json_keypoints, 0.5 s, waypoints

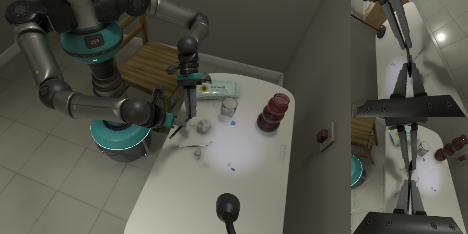R 463 174 132, -12 63 -77, 78 54 32, 7. L 430 228 120, 66 -22 -71, -72 -47 -52, 11. Camera 846 -20 767, -53 24 -81, 41 91 0
{"right": {"points": [477.1, 98.6, 224.5, 452.5, 166.7, 127.9, 473.4, 181.1, 136.4]}, "left": {"points": [350.3, 254.8, 205.8, 418.7, 220.7, 112.0, 441.1, 235.3, 128.2]}}

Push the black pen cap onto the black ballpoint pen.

{"right": {"points": [455.7, 91.0, 211.8, 448.7, 173.0, 124.0, 463.6, 182.2, 133.6]}, "left": {"points": [362.4, 263.0, 213.2, 423.7, 222.9, 117.7, 438.9, 233.7, 125.0]}}
